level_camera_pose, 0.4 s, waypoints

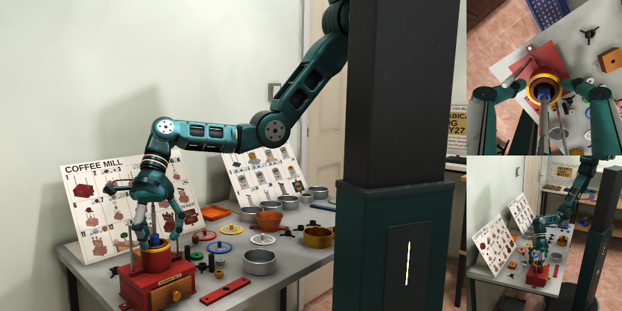R -188 334 803, 0 100 0, 32 0 95, 67, tips 0 -43 152, 36 21 153, -36 21 152. Base. Camera 481, 0 18 98, 100 2 0
R453584451500600500532500595067t500500500i500500500m500500500 B500500500

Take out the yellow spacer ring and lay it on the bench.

R453586451500600500532500595068t500501499i500501500
